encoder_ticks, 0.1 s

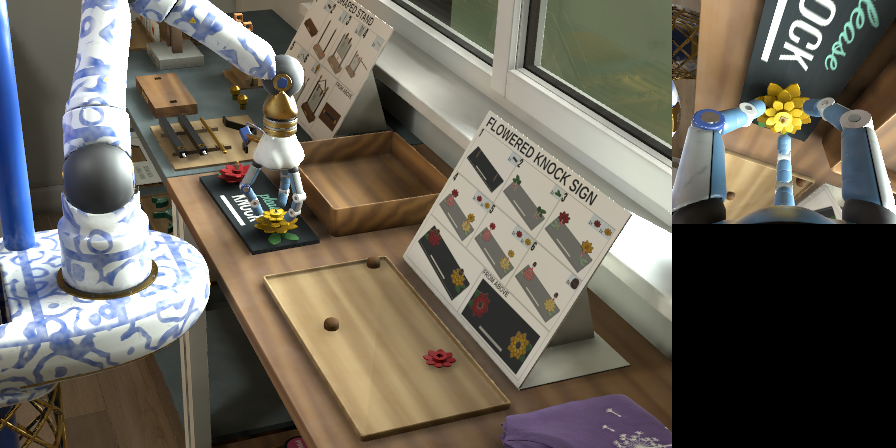R joints -79 41 -70 121 49 57 -14, 394 156 58, -5 1 -100, 99 -9 -5, 50, tips 0 -33 146, 29 17 147, -29 17 147. Torso joints 473. Base. Camera -149 -1531 930, 32 83 -46, 93 -36 2
1149,2515,1255,3427,2602,2698,1892,50,0,-33,146,29,17,147,-29,17,147,473,0,0,2048

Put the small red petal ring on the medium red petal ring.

1144,2509,1247,3427,2595,2703,1896,51,0,-34,146,29,17,147,-29,17,147,473,0,0,2048
